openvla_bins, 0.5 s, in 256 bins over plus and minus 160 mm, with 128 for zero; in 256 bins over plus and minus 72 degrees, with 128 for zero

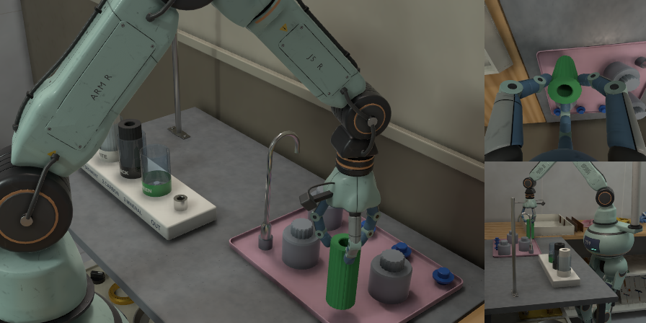R 176 140 1123, -1 88 48, -3 -48 88, 45, tips 0 -32 146, 26 15 146, -25 15 146. Base. Camera 1647, 0 -87 -49

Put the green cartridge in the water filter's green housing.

70 66 158 128 127 127 55 128 128 128 128 128 128 128 128 128 128 128 128
